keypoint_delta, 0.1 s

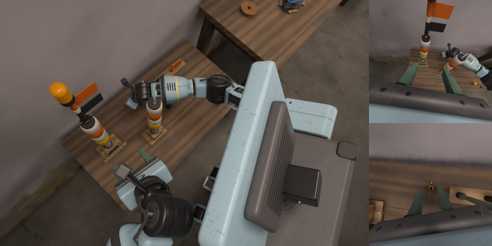R -139 1032 443, -38 91 18, 43 0 91, 34. L -63 571 80, -42 71 56, 80 0 60, 60. Base. Camera 1698, 12 94 31, 99 -13 0

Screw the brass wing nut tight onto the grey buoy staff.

R496514502 L500500500 B500500500
